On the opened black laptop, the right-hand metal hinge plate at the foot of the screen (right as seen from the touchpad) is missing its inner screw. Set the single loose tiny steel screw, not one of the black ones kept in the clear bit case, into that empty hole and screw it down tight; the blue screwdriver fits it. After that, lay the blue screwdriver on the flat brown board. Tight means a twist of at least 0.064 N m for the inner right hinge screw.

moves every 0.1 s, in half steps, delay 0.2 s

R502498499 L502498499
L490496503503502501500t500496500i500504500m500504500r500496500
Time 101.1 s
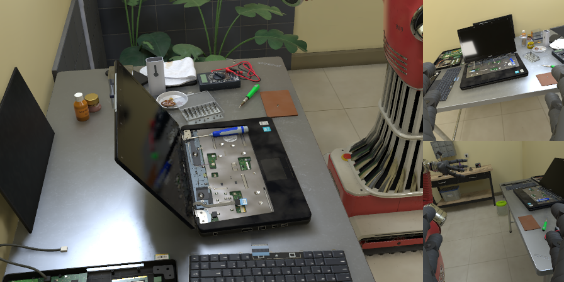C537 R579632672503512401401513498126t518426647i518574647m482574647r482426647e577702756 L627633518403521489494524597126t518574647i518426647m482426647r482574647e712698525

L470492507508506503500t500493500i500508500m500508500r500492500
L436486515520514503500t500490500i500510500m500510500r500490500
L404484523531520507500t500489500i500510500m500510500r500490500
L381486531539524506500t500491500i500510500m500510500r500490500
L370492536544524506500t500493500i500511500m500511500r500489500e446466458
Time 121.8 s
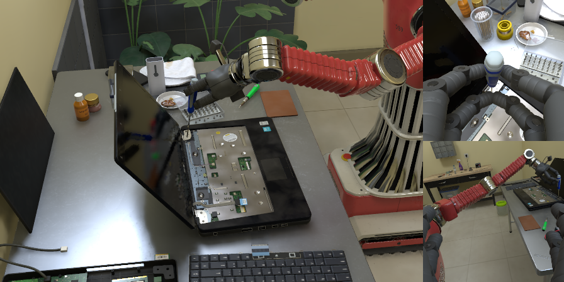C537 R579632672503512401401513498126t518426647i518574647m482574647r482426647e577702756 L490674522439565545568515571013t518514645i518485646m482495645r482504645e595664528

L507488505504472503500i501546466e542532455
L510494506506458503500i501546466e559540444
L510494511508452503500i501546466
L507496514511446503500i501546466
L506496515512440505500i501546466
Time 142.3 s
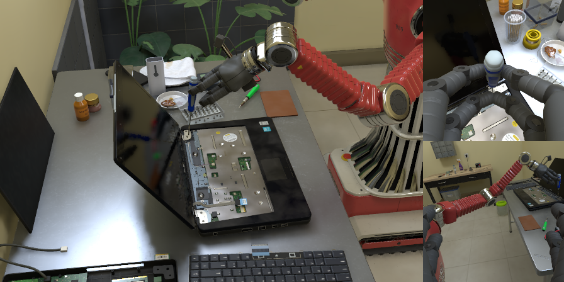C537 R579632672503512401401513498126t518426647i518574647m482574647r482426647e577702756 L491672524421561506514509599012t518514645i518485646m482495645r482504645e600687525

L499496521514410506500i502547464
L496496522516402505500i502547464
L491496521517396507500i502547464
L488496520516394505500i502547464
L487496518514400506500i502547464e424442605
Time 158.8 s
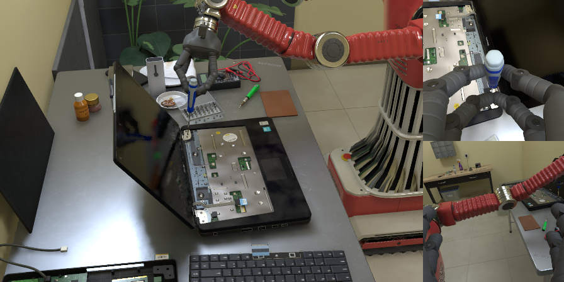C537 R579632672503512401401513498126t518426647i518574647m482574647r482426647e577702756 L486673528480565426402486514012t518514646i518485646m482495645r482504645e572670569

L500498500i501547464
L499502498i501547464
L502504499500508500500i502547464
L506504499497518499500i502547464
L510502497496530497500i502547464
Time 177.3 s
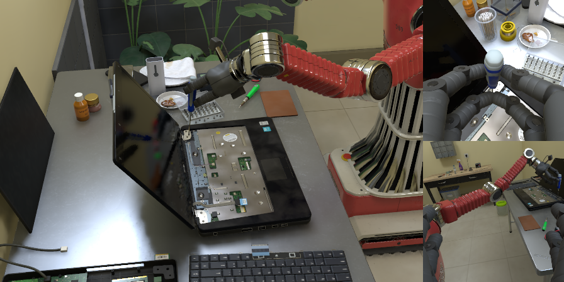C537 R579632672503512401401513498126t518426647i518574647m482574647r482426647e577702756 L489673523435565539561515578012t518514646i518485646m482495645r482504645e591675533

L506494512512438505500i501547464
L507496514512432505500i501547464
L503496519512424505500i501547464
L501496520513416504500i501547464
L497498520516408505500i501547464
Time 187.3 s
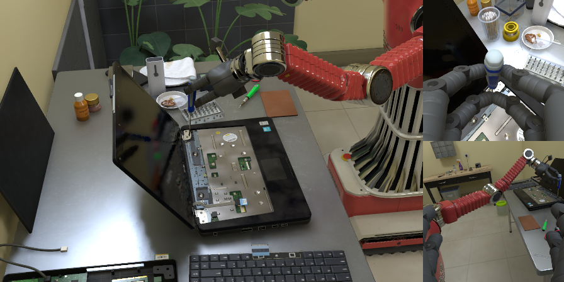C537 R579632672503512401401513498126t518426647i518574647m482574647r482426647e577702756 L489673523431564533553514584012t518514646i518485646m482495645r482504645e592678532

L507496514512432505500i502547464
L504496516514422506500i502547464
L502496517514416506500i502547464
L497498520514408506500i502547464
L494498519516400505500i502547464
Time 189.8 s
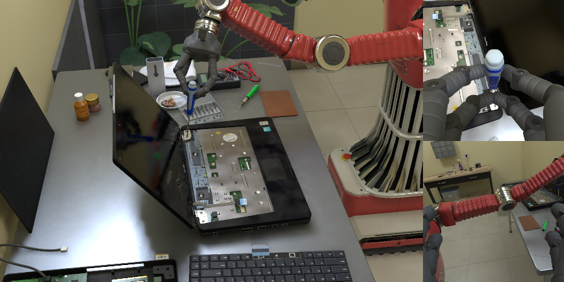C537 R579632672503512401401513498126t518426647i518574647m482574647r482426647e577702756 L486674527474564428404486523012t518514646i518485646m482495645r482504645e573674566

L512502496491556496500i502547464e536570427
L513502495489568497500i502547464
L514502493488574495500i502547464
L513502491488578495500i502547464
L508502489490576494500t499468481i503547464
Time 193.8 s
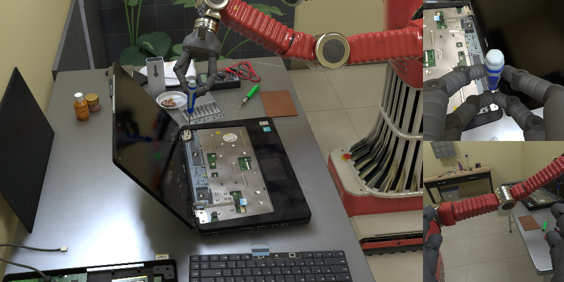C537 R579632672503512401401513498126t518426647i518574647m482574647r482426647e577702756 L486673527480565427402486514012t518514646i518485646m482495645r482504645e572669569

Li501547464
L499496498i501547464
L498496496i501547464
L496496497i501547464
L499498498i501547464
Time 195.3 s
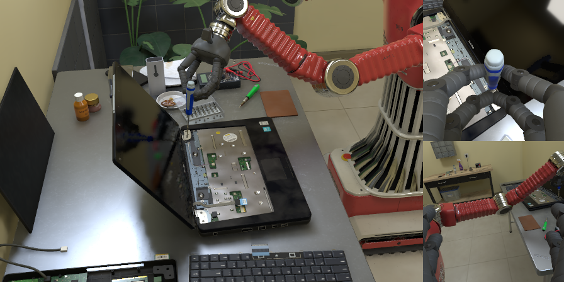C537 R579632672503512401401513498126t518426647i518574647m482574647r482426647e577702756 L487674527452561437417490554012t518514645i518485646m482495645r482504645e580687553

L511502492488576495500e556536426
L511502490488578495500
L507502487488578495500
L507500487488578495500
L504500487490576494500
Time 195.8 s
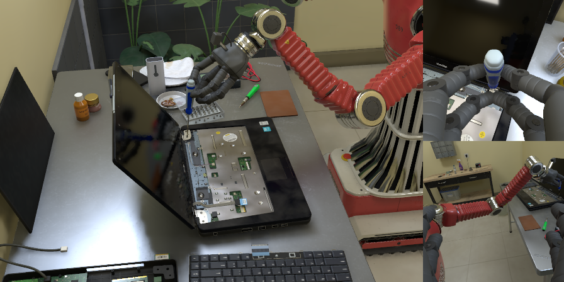C537 R579632672503512401401513498126t518426647i518574647m482574647r482426647e577702756 L489675526422558478475503597012t518514645i518485646m482495645r482504645e594696535

L502500487490576494500
L498500488488576495500
L497500486488576495500
L497500486490570494500
L496500488491562496500
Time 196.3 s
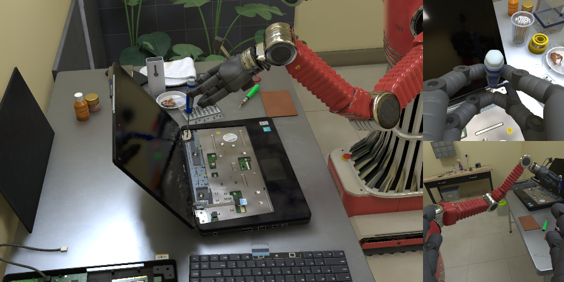C537 R579632672503512401401513498126t518426647i518574647m482574647r482426647e577702756 L489675524424562520534512593012t518514645i518485646m482495645r482504645e596688529

L495500491492548497500
L496500493495536498500
L500496496496520497500
L502492499
L503488501499498498500
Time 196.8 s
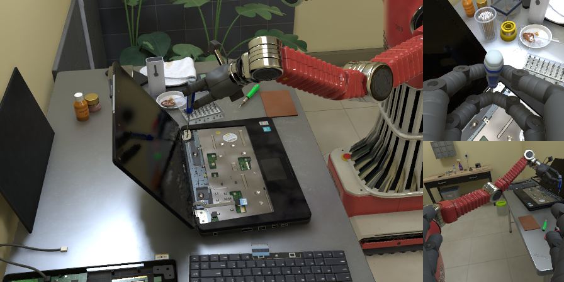C537 R579632672503512401401513498126t518426647i518574647m482574647r482426647e577702756 L488674523439565544568515572012t518514646i518485646m482495645r482504645e590669534

L503488501500490500500
L505490502503480501500
L505494504505466502500
L506496508508452503500
L506496512509440504500
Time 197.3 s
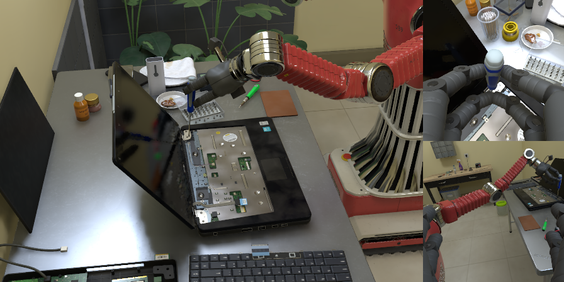C537 R579632672503512401401513498126t518426647i518574647m482574647r482426647e577702756 L489673523431564534554514583012t518514646i518485646m482495645r482504645e592676532

L505494513510432506500e518576500
L503494514513424507500e506562515
L501496515514418506500
L498496514514410506500
L494496514516400505500
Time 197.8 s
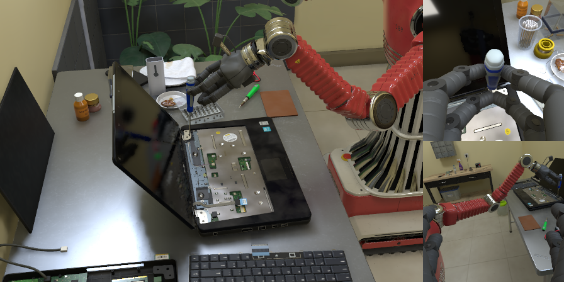C537 R579632672503512401401513498126t518426647i518574647m482574647r482426647e577702756 L489673525420560489490505599012t518514646i518485646m482495645r482504645e595694532

L489498517517394507500
L488494515517394507500
L488494511514402506500e433440592
L489494508512414505500
L491496505511428503500
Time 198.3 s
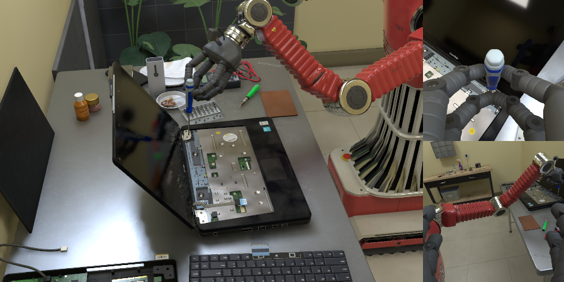C537 R579632672503512401401513498126t518426647i518574647m482574647r482426647e577702756 L487673526447561441421491561012t518514646i518485646m482495645r482504645e581688551

L493498504508444503500
L495498503507454501500
L496498502505468502500
L500496500503484501500
hold
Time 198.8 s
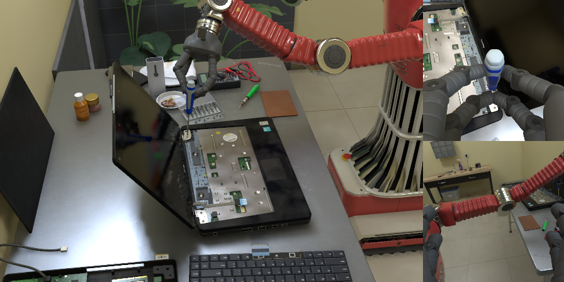C537 R579632672503512401401513498126t518426647i518574647m482574647r482426647e577702756 L485673527479565427402486516012t518514646i518485646m482495645r482504645e572670569

hold
hold
L502500499
L500504500500502500500
L502506499498510501500
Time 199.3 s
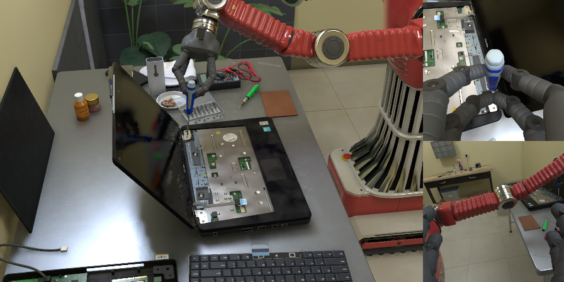C537 R579632672503512401401513498126t518426647i518574647m482574647r482426647e577702756 L485673526480565427402486514012t518514646i518485646m482495645r482504645e572668570

L506504499497520499500
L511502499495534498500
L511502499494546497500
L512504498491560496500e539576423
L513504495488570495500
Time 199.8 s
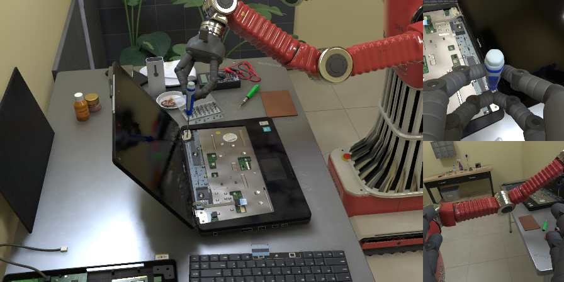C537 R579632672503512401401513498126t518426647i518574647m482574647r482426647e577702756 L486674527464563431408488537012t518514645i518485646m482495645r482504645e576682560

L514504493488576495500
L511502492488576495500
L511502492488576495500
L509502491488576495500e551516437
L508502489488576495500
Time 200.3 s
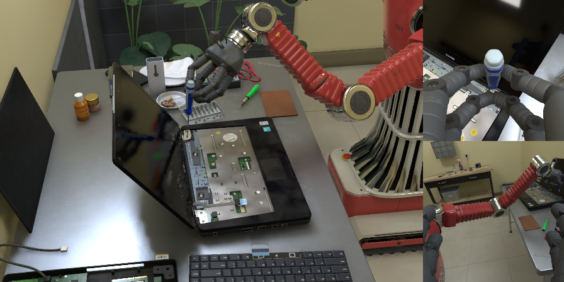C537 R579632672504512401401513498126t518426647i518574647m482574647r482426647e577702756 L488675526427558464455499589012t518514645i518485646m482495645r482504645e589696542

L505500488488576495500
L502500487488578495500
L500500487490578494500
L499500485489578492500
L497500486488576495500
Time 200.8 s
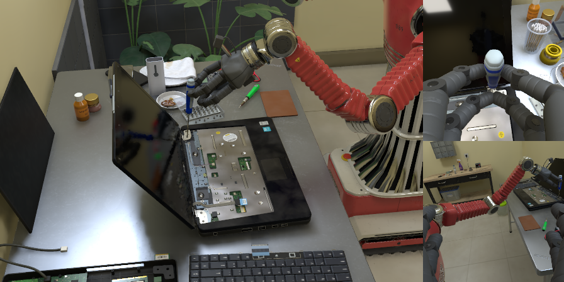C537 R579632672503512401401513498126t518426647i518574647m482574647r482426647e577702756 L489675525420560505513509599012t518514645i518485646m482495645r482504645e597693531

L496500488489568497500
L497500490491556496500
L496500493494542497500
L497500495496530497500
L501494497496516497500
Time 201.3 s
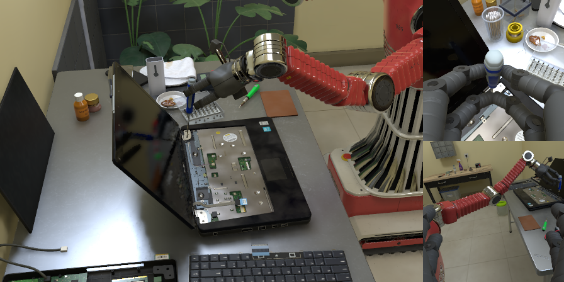C537 R579632672503512401401513498126t518426647i518574647m482574647r482426647e577702756 L488675523436564543565515574012t518514645i518485646m482495645r482504645e591674533

L502490499497504499500
L503488501500494500500
L503490501503486501500
L504492503503472501500
L505494506505460502500
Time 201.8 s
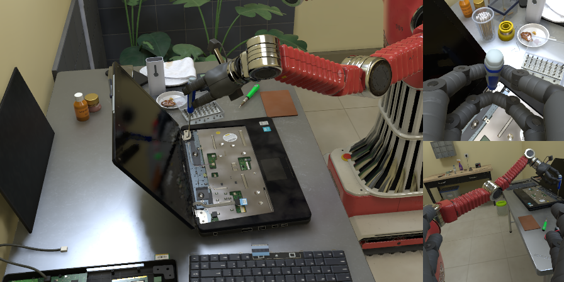C537 R579632672503512401401513498126t518426647i518574647m482574647r482426647e577702756 L489673523437565542565515574012t518514646i518485646m482495645r482504645e590671534

L507496510508448503500
L507494510512438505500
L505494513512430505500
L503494514513422507500
L499496516514416506500
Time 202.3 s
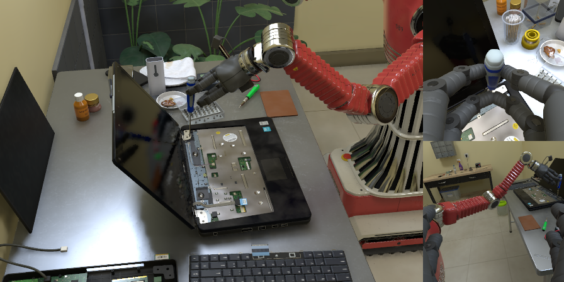C537 R579632672503512401401513498126t518426647i518574647m482574647r482426647e577702756 L489673524421561507516509598012t518514646i518485646m482495645r482504645e596690530

L497498515516408505500
L492498515516402505500e453496556
L490496514516398505500e439476573
L488494511517396507500e429456589
L488494511514402506500e431440597
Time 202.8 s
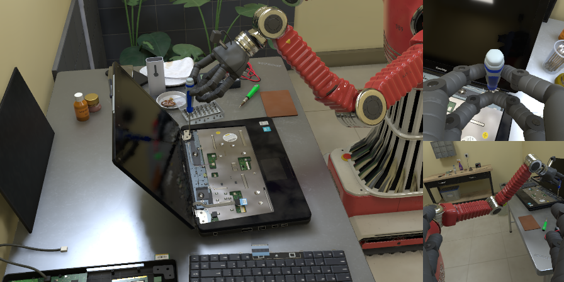C537 R579632672503512401401513498126t518426647i518574647m482574647r482426647e577702756 L488673526436560452437495577012t518514646i518485646m482495645r482504645e588692541

L489496508511418503500
L491496505510432502500
L494496501508444503500
L495498503506454503500
L497498504504472503500
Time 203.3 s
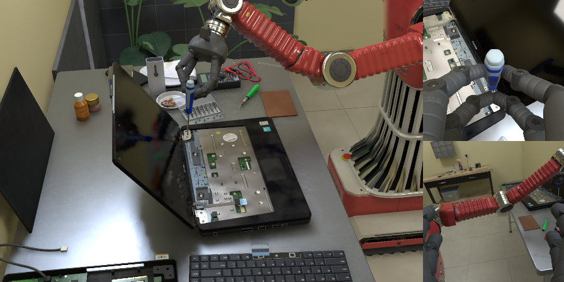C537 R579632672503512401401513498126t518426647i518574647m482574647r482426647e577702756 L486673526471564429405487527012t518514646i518485646m482495645r482504645e574675563

L501498502502488499500
hold
hold
L500496500
L501498497
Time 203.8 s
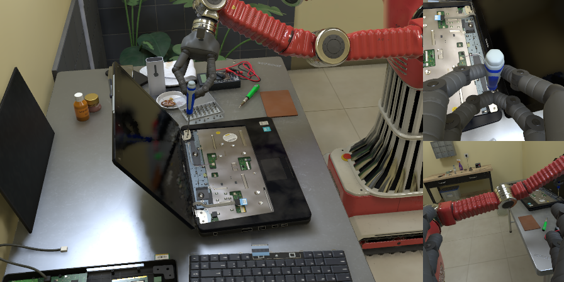C537 R579632672503512401401513498126t518426647i518574647m482574647r482426647e577702756 L485673526480565426402486514012t518514646i518485646m482495645r482504645e572668569

L502500499
L502502499500502500500
L502502499498510501500
L504502500497522499500
L508504498495534498500
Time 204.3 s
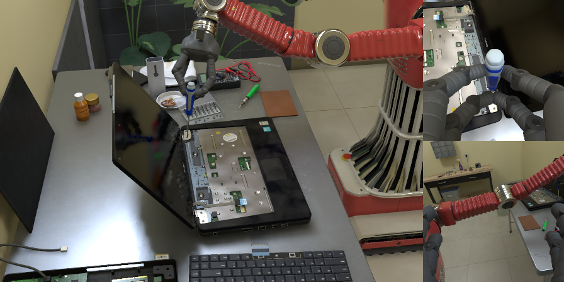C537 R579632672503512401401513498126t518426647i518574647m482574647r482426647e577702756 L485674526478565427402486517012t518514646i518485646m482495645r482504645e573670568

L509502500494546497500
L512502498491560496500e539574423
L512502496489570497500e549568416
L512502494488576495500e554558418
L510502493488576495500e554544427
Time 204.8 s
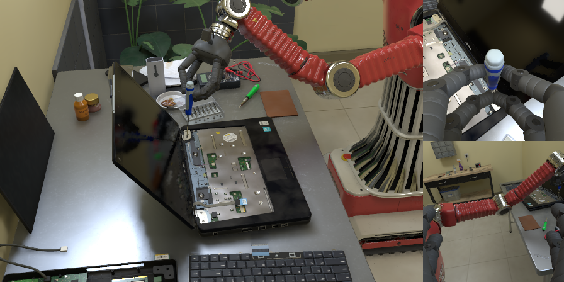C537 R579632672504512401401513498126t518426647i518574647m482574647r482426647e577702756 L487674526445560442423492564012t518514645i518485646m482495645r482504645e581688551

L509502491488576495500e552532432
L508502489488578495500e549520438
L506500490488576495500e543506448
L506500490488578495500i499547465e535494455
L503500489490576494500i499547465
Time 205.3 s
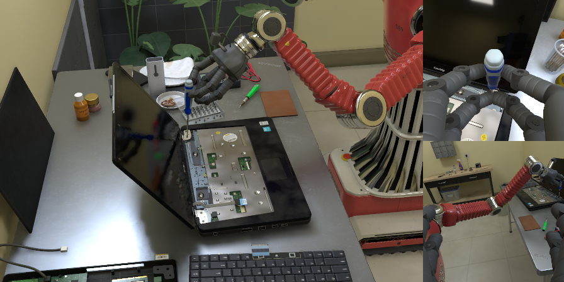C537 R579632672503512401401513498126t518426647i518574647m482574647r482426647e577702756 L488675526421559482480504598012t518514645i518485646m482495645r482504645e594695535

L502500490490576494500i499547465
L498500488488578495500i499547465
L498500488488576495500i499547465
L499500489491568496500t501468481i499547465
L498500492494556497500i499547465
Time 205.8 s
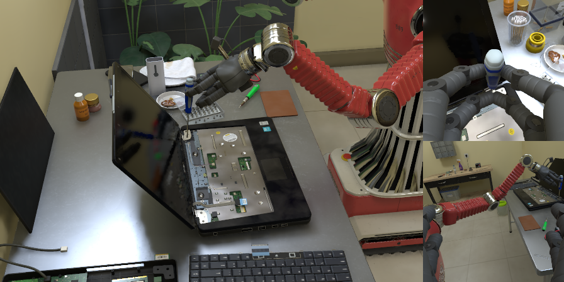C537 R579632672503512401401513498126t518426647i518574647m482574647r482426647e577702756 L488675524427563528545513588012t518514645i518485646m482495645r482504645e595686530

L498500492494542497500i499547465
L498498496495530498500i499547465
L502494499497516499500
L502488499499504498500
L503486501500492500500
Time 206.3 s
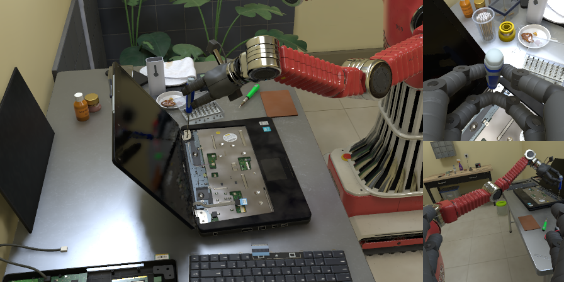C537 R579632672503512401401513498126t518426647i518574647m482574647r482426647e577702756 L488675524439565545568515571012t519514646i518485646m482495645r482504645e589669535

L504488503503482501500
L505494502505468502500
L505494504507456501500
L506494511508444503500
L504494512512432505500e518580500
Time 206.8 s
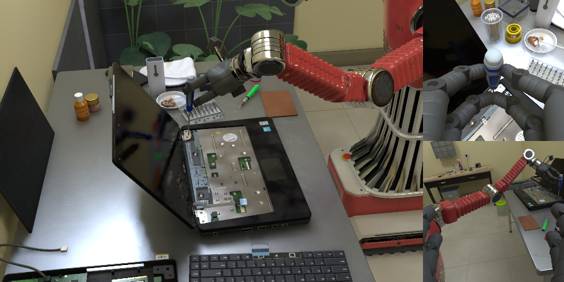C537 R579632672503512401401513498126t518426647i518574647m482574647r482426647e577702756 L488673524429564530548513587012t519514645i518485646m482495645r482504645e593680531

L502496512513424507500e508570511
L500496513514416506500e496550522
L498494514514410506500
L496496513516404505500
L491498514516394505500
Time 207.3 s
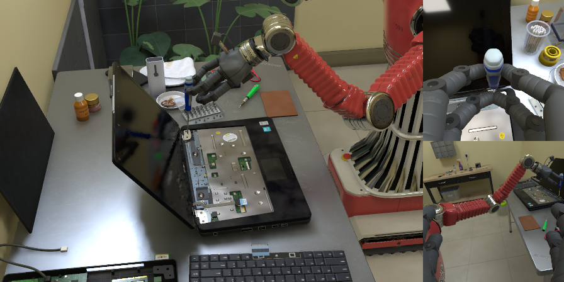C537 R579632672503512401401513498126t518426647i518574647m482574647r482426647e577702756 L488673525421559486485504599012t519514645i518485646m482495645r482504645e594694534

L490496512517392507500
L491494509514402506500
L490496507513412504500e443430586
L491496505511428503500
L494496501508440503500
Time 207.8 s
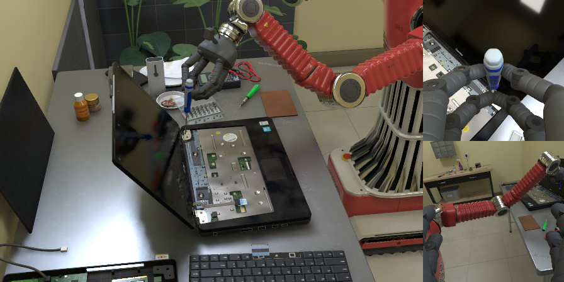C537 R579632672503512401401513498126t518426647i518574647m482574647r482426647e577702756 L486673526454562436415489551012t519514645i518485646m482495645r482504645e578685555

L496498502505452502500
L497498504504466503500
L498498501503480501500
hold
L503496501
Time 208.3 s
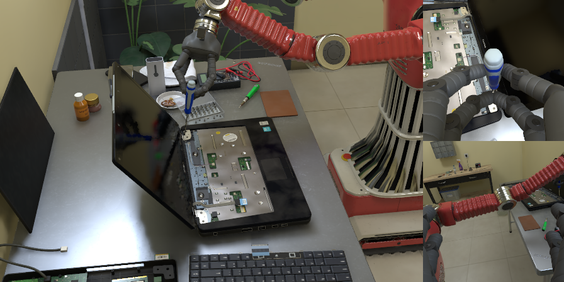C537 R579632672503512401401513498126t518426647i518574647m482574647r482426647e577702756 L485673526479565427402486515012t519514645i518485646m482495645r482504645e572668569

hold
hold
L505496502
L512498501
L513500500
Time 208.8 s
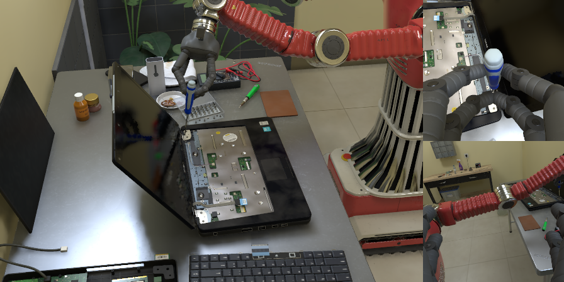C537 R579632672503512401401513498126t518426647i518574647m482574647r482426647e577702756 L486673526480565427402486514012t519514645i518485646m482495645r482504645e572668569

hold
L504498503
L501500502
L500502500
L500502500
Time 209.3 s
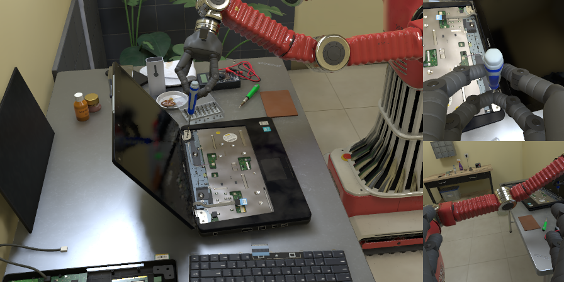C537 R579632672503512401401513498126t518426647i518574647m482574647r482426647e577702756 L487674527480565427402486515012t519514645i518485646m482495645r482504645e573671568

Lt499468481i501547464
L503498501i501547464
Li501547464
L502498499i501547464
L502498499i501547464
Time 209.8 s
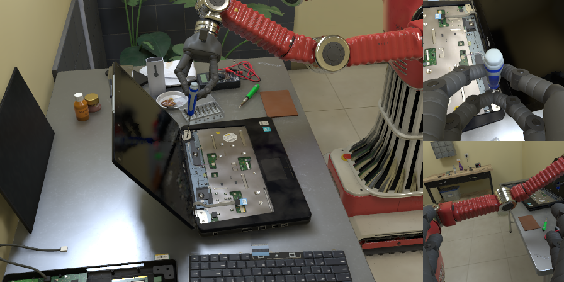C537 R579632672503512401401513498126t518426647i518574647m482574647r482426647e577702756 L487674527480565427402486515012t519514645i518485646m482495645r482504645e573672568

Li501547464
L503498501500506500500i501547464
L504500500497516499500i501547464
L507500496495528498500i502547465
L507502496495540498500i502547465
